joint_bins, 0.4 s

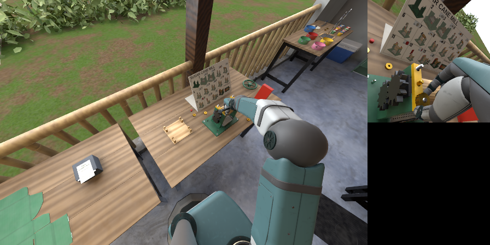R joints -52 46 85 12 -10, 469 538 970, 9 -5 -99, 50 87 0, 13, tips 15 26 125, 15 64 126, 7 44 74. Torso joints 690. Base. Head 60 57. Camera -25 233 1628, 27 47 -84, 86 -50 0

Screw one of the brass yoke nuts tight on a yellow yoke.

128 128 128 128 128 0 133 162 109 135 96 108 128 128 124 128 128 128 128 128 128
